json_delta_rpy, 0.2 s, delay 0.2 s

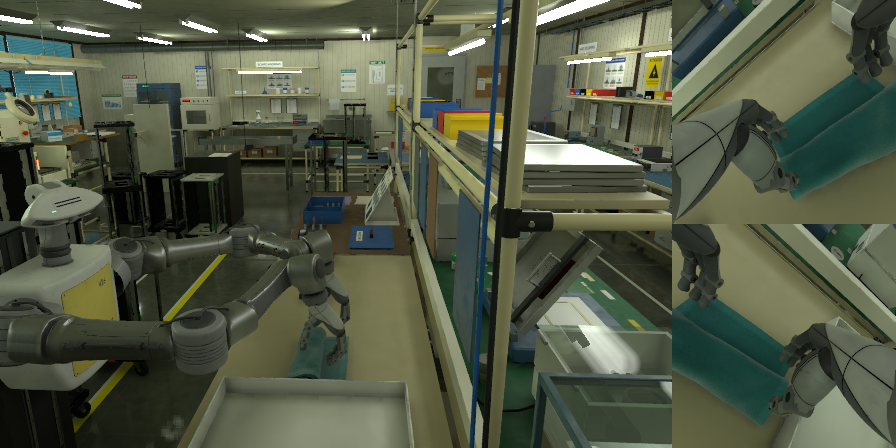R 675 79 885, -40 -1 -92, 92 1 -40, 58, tips 13 13 134, 24 88 135, 6 88 135, -11 89 131. L 675 255 883, -41 0 -91, -91 -1 41, 58, tips 13 -14 134, 24 -87 135, 7 -88 135, -11 -88 131. Base. Camera 817 -1100 1560, -7 96 -27, 100 7 -1

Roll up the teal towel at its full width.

{"right": {"position": {"x": -14.0, "y": -0.2, "z": -0.9}, "rotation": {"roll": 0.1, "pitch": -8.0, "yaw": -0.1}, "grip": 0.55}, "left": {"position": {"x": -13.4, "y": -0.4, "z": -1.2}, "rotation": {"roll": -0.1, "pitch": -8.0, "yaw": 0.0}, "grip": 0.55}}
